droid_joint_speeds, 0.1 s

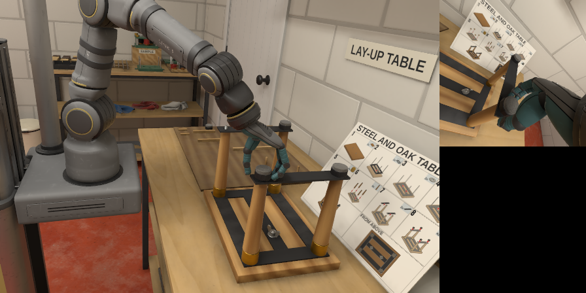R joints 22 6 -27 107 30 38 -46, 400 -289 259, -3 1 -100, 93 -36 -3, 41, tips 12 12 105, 20 66 106, 6 66 106. Torso joints 583. Base. Camera 119 -835 571, 30 87 -40, 95 -29 9

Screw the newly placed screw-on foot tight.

[0.53, 0.73, 0.20, -0.94, 0.31, 1.53, -1.80, 0.52, 0.002, 0.019, 0.000, 0.000, -0.018, 0.000, 0.000, -0.019, 0.000, 0.000, 0.000, 0.000, 0.00]
